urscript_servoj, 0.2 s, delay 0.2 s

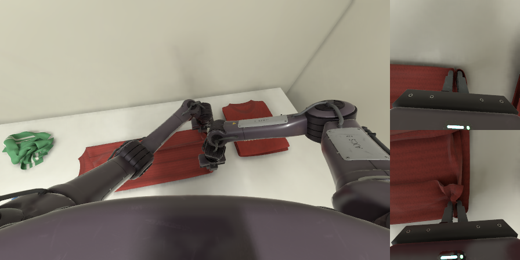R joints 70 25 -112 100 -62 -23 -27, 351 -73 816, 0 0 -100, 17 -99 0, 9. L joints 40 -6 -43 47 -45 -69 -87, 561 -34 817, 17 3 -99, 17 -98 0, 9. Torso joints 826. Base. Head 0 58. Camera 124 -1 1522, 53 0 -85, 0 -100 0
servoj([1.2212, 0.4321, -1.9495, 1.7375, -1.0902, -0.3986, -0.4753]) # right
rq_move(233) # right
servoj([0.7043, -0.1040, -0.7452, 0.8134, -0.7817, -1.2004, -1.5229]) # left
rq_move(234) # left
set_torso([0.826])
set_base([0.000, 0.000, 0.0000])
set_head([0.0004, 1.0124])

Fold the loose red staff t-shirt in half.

servoj([1.2148, 0.4157, -1.9503, 1.7263, -1.0927, -0.4038, -0.4676]) # right
rq_move(240) # right
servoj([0.6962, -0.0921, -0.7457, 0.8283, -0.7868, -1.1998, -1.5194]) # left
rq_move(241) # left
set_base([0.000, 0.000, -0.0001])
set_head([-0.0014, 1.0121])
